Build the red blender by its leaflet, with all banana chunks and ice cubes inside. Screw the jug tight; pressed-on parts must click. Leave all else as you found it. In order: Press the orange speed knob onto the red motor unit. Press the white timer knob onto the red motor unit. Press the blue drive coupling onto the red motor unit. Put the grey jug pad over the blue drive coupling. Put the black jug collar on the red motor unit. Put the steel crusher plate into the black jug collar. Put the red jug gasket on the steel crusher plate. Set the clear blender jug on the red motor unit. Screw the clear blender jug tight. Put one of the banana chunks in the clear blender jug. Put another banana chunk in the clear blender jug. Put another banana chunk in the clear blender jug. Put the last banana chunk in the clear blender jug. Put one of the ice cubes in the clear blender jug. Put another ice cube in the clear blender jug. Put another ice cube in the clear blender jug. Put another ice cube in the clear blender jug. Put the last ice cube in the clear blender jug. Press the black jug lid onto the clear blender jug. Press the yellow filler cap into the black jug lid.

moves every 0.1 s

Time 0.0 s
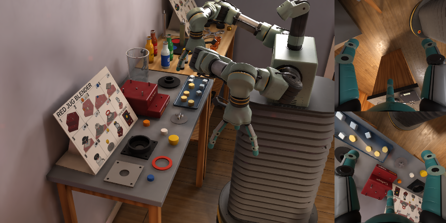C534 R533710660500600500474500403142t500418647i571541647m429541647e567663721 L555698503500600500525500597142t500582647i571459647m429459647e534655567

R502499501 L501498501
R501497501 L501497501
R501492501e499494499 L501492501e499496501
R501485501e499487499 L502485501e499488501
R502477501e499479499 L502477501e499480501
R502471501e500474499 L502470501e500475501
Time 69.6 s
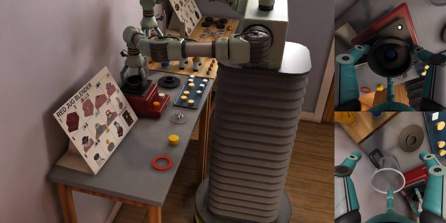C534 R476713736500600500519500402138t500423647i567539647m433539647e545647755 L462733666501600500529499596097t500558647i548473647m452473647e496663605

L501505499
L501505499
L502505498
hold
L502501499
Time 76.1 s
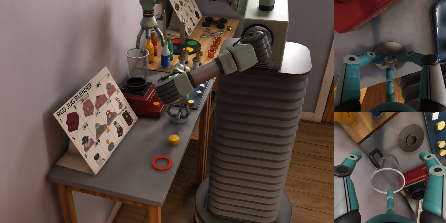C534 R476713736500600500519500402138t500423647i567539647m433539647e545647754 L514766637500600500524500597029t500524632i518488631m482488632e503689570

Lt500492495
Lt500491496i494507496m507507496
Lt500490496i495507497m505506497
Li496507498
Lt500491496m503507498
hold
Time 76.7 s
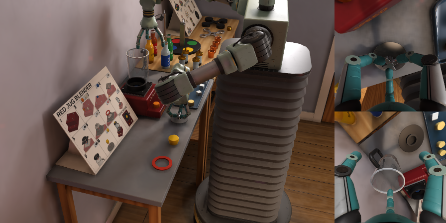C534 R476713736500600500519500402138t500423647i567539647m433539647e545647754 L514766637500600500524500597025t500524632i515489631m485489631e503689570

hold
L500485499t500491495i497508496m503508496
L498470501
L491453505
L484446509
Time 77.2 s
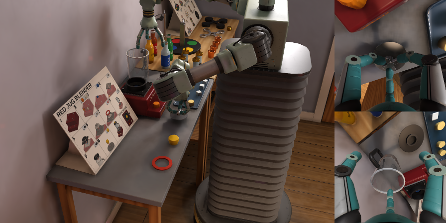C534 R476713736500600500519500402138t500423647i567539647m433539647e545647754 L513759637500600500524500597025t500524633i515490631m485490631e501684570

L475445514i498508497m502507497
L469447518
L463452521
L459455524
L456459525t500490494i499508498m501508498
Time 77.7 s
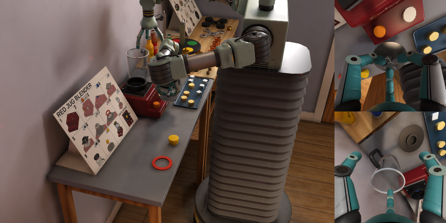C534 R476713736500600500519500402138t500423647i567539647m433539647e545647754 L500738645500600500524500597025t500524633i516490631m485490631e496669575

L455462526
L453466526
L451469527
L449473529
L449477529e501487544
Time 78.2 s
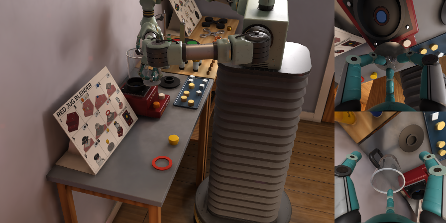C534 R476713736500600500519500402138t500423647i567539647m433539647e545647755 L479724657500600500524500597025t500525633i516490631m484490631e494657588

L451487528
L456497525
L468510517
L482518509
L494519502
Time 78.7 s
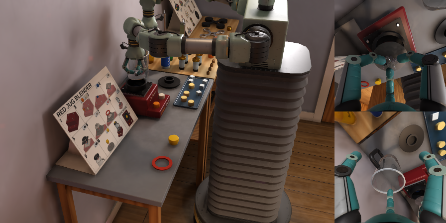C534 R476713736500600500519500402138t500423647i567539647m433539647e545647755 L462724667501600500524500597025t500525633i516490631m484490631e495657604

L499514499
L501507498
Lt500489493i499507498m500508498
hold
hold
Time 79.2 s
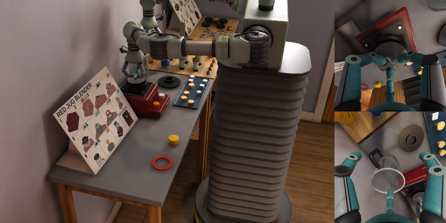C534 R476713736500600500519500402138t500423647i567539647m433539647e545647755 L462728667500600500524500597026t500525632i516490631m484490631e496660605

hold
hold
hold
L502498497
hold
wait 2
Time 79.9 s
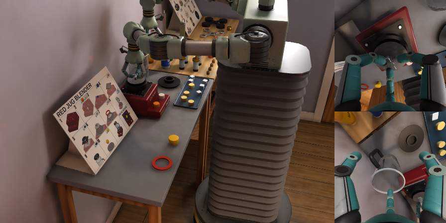C534 R476713736500600500519500402138t500423647i567539647m433539647e545647755 L462728667500600500524500597026t500525632i516490631m484490631e496660604

hold
L501500499502500499500
L501503499
L501505499503499498500
L501505499
L501504498502500499500
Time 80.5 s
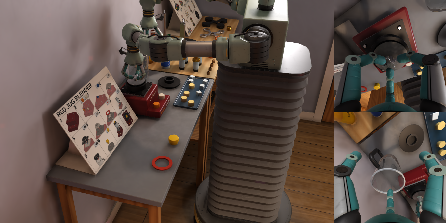C534 R476713736500600500519500402138t500423647i567539647m433539647e545647755 L461730667502600503523497597026t500525632i516490631m484490631e496661604

L501503498
L502503498
L502503499
L502503499
L501504498
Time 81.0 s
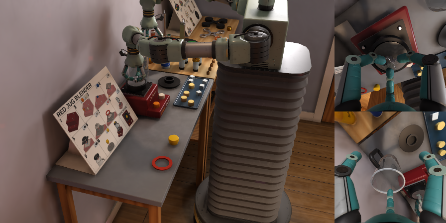C534 R476713736500600500519500402138t500423647i567539647m433539647e545647755 L462732667502600503524496597026t500525632i516490631m484490631e496663604

L501504498
L501505498
L502505499
L502505499
L502505499
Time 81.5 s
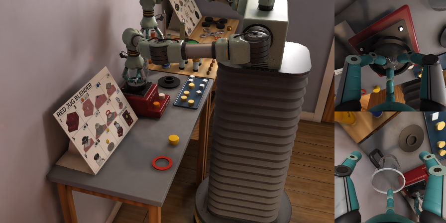C534 R476713736500600500519500402138t500423647i567539647m433539647e545647755 L462735667502600503524496597026t500525632i516490631m484490631e496665604

L501504498
L501504498
L501504498
hold
Lt500490496i493505495m507504495
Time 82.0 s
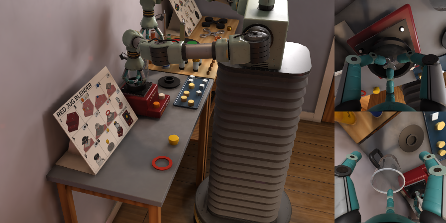C534 R476713736500600500519500402138t500423647i567539647m433539647e545647755 L461736667501600503524497597025t500525632i516490631m484490631e496666604

L501498498
L501498498
hold
Lt500491495i497506497m503506497
hold
hold
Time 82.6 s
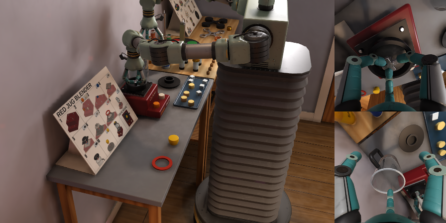C534 R476713736500600500519500402138t500423647i567539647m433539647e545647755 L461737667502600503524496597023t500524633i513489630m487489630e496666604

L502497499t500493497i498504498m502504498
L502496499t500498499i499501499m501501499
Lt500501500i501500500m499500500
Lt500502500i502499500m498499500
Lt500503500i503499500m497499500
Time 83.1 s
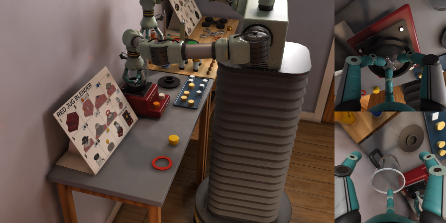C534 R476713736500600500519500402138t500423647i567539647m433539647e545647755 L462736667502600503524496597026t500526633i514488630m486488630e496666604

Lt500504500i505498500m495498500
Lt500505499i510497501m491497501
Lt500503500i509497502m491498502
L501497498t500500499i502502502m498502502
L502485496t500497500
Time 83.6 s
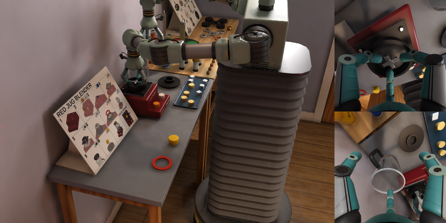C534 R476713736500600500519500402138t500423647i567539647m433539647e545647755 L462736667502600503524496597041t500531633i523486632m477486632e496665604

L503471492
L506461478i498501500
L511460463t500499500
L514467448t500496498i496502498m503502498
L516474440499500500500t500496500i499500500m501500500
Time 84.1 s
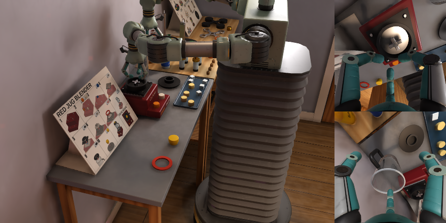C534 R476713736500600500519500402138t500423647i567539647m433539647e545647755 L464723657501600503524496597033t500527632i520489632m480488632e494657591

L517483436t500497499i497502499m503502499
L518488435t500496498i494503497m506504497
L518492435t500499501i502499501m499499501
L518495436
L518497436e516501442
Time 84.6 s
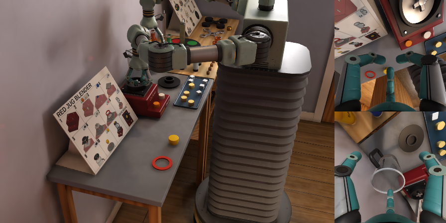C534 R476713736500600500519500402138t500423647i567539647m433539647e545647755 L471718630501600503524497597028t500523632i518489632m482489632e497652563

L518500435499500500500i502499501m498499501e520502443
L517502435e524503444
L517503435
L517505436
L518507436
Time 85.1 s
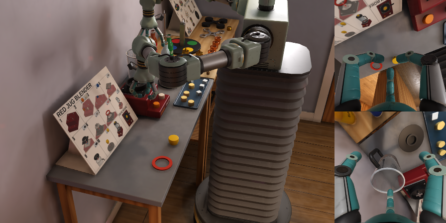C534 R476713735500600500519500402138t500423647i567539647m433539647e545647755 L478719603500600502524498597031t500523633i520488633m480488633e507653538

L518510437499500500500
L518511437
L517513438
L517515438499500500500
L517518439
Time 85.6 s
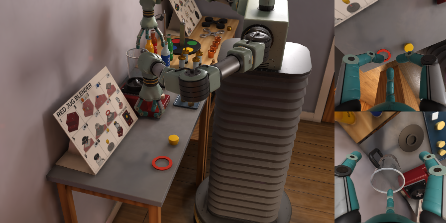C534 R476713735500600500519500402138t500423647i567539647m433539647e545647754 L485724576500600502524498597031t500523633i520488633m480488633e524655518

L517522440
L516527443499500500500
L515531446
L513536454
L511539463
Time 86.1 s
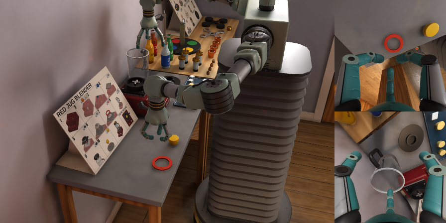C534 R476713735500600500519500402138t500423647i567539647m433539647e544647754 L491736552500600501524499597031t500523633i520488633m480488633e541657506

L508537477
L505531487
L503522495
L502515499
L501508500
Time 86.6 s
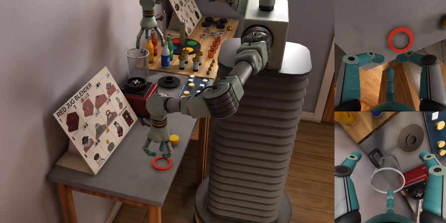C534 R476713735500600500519500402138t500423647i567539647m433539647e544647754 L493749546501600501524499597031t500523633i520488633m480488633e543660506

hold
L501499501
hold
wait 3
L501498503
hold
